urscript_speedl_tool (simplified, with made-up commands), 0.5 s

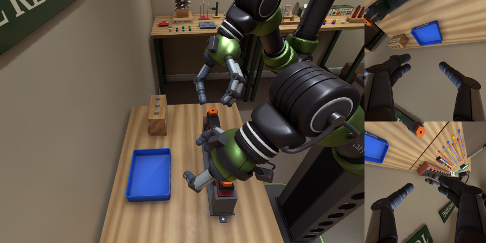R 66 292 378, -19 67 -72, 74 -39 -55, 50, tips 0 -33 145, 12 34 146, -12 34 146. L 20 347 245, -45 76 46, -48 23 -85, 57, tips 0 37 145, 12 -37 147, -12 -37 147. Base. Camera 684, -2 69 72, 100 3 0

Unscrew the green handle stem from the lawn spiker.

right: speedl(in_tool([0.086, -0.025, 0.032, 0.09, 0.50, -0.49]), a=5)
right: rq_move(135)
right: set_thumb([0.000, -0.032, 0.007])
right: set_index([0.000, 0.023, 0.005])
right: set_middle([0.000, 0.023, 0.005])
left: speedl(in_tool([0.065, -0.062, 0.056, 0.16, 0.38, 0.56]), a=5)
left: rq_move(134)
left: set_thumb([0.000, 0.026, 0.003])
left: set_index([0.000, -0.018, 0.002])
left: set_middle([0.000, -0.018, 0.002])
set_base([0.000, 0.000, 0.000])
